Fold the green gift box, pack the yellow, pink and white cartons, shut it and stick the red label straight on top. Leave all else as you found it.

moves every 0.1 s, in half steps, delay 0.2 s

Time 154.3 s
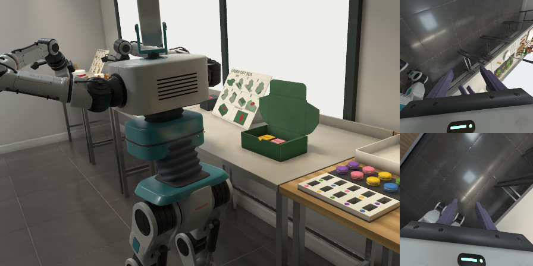C518 R400593665484599507542500591054e469548701 L360572645510579561469444577084e336533532

B554500501
B546500500
B537500500
B526500500
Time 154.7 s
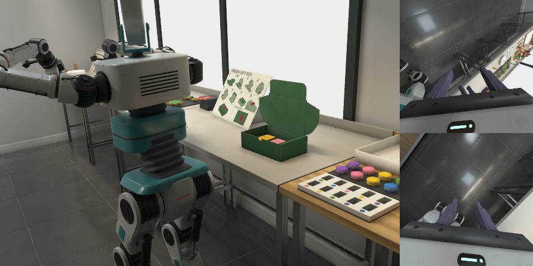C518 R382593685485599507542500591054e452548721 L343572665510579561469444577084e319533552

B513500500
hold
hold
hold
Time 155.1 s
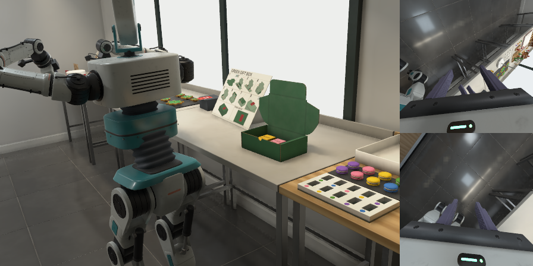C518 R374594695485599507542500591054e444548731 L335572675510579561469445577084e311533562

hold
hold
hold
hold
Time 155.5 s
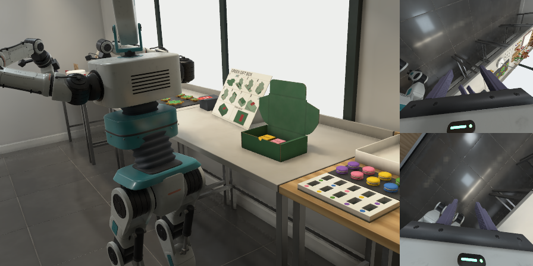C518 R375593694485599507542500591054e444548730 L335572674510579561469444577084e311533562

B500500499
B500500495
B500500490
B500500485
B500500480
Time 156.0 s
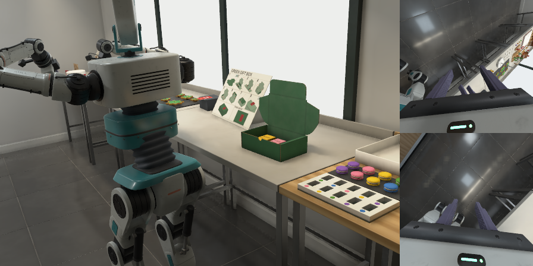C518 R375593695485599507543500590054e445548730 L336572675510579561470444577084e311533562

B500500475
L502500501 B500500470
R502500501 B500500465
B500500460
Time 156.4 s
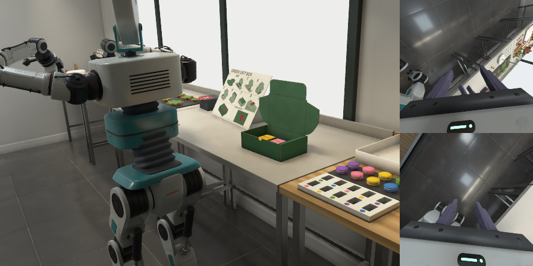C518 R380593698485599508548500588054e452548730 L340572681514579560474444579084e308533570

B500500455
B500500451
B500500447
B500500444
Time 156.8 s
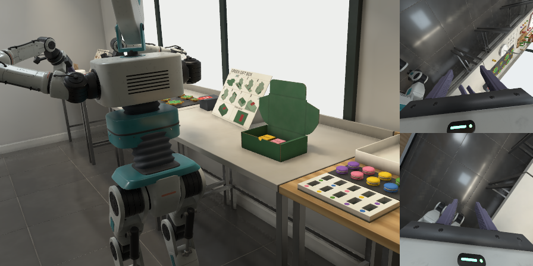C518 R391593704486599510558500581054e467548727 L349572692521579558484444582084e304533586

L501500503 B500500440
B500500436
R502500501 B500500432
B500500429
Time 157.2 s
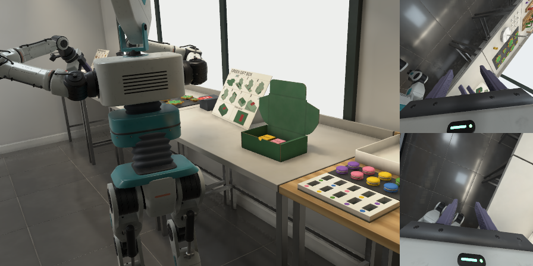C518 R408593711488599512571500570054e486548720 L364572706530579553498444583084e302533609

B500500427
B500500425
B500500422
B500500420
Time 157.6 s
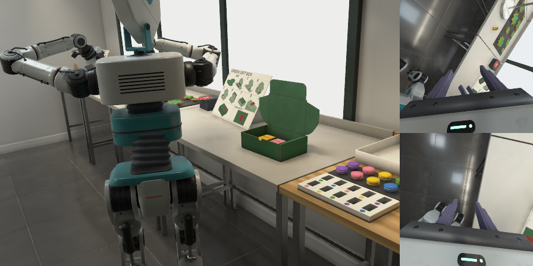C518 R430593715491599515585500553054e509548707 L386572720541579546516444582084e305533638

B500500418
B500500417
B500500416
B500500415
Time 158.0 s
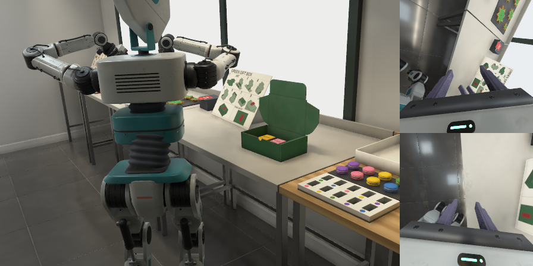C518 R456593713495599516595500531054e530548687 L414572729551579534536444575084e315533670

B500500415
B500500415
B500500415
B500500416
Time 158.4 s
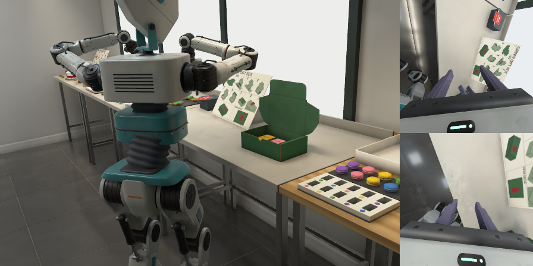C518 R482593705499599517600500505054e546548660 L446572730558579520554444563084e335533699

B500500417
B500500418
B500500419
B500500421
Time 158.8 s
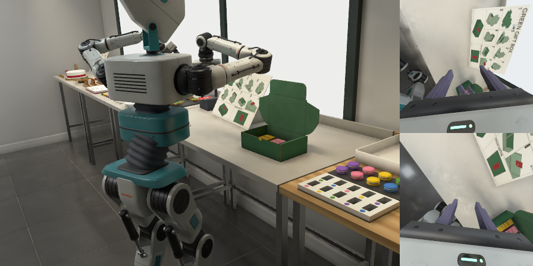C518 R504593690503599517598500479054e555548630 L476572724561579504568445547084e361533723

B500500423
B500500425
B500500428
B500500431
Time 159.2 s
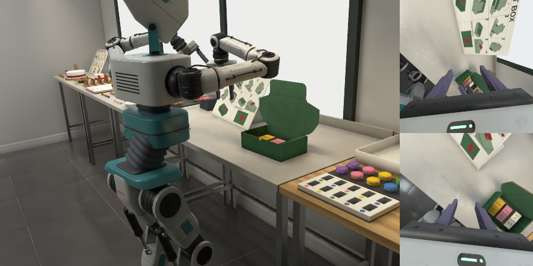C518 R522593671507599515590500456054e556548601 L503572711560579489578444529084e390533738

B500500435
B500500438
B500500442
B500500445
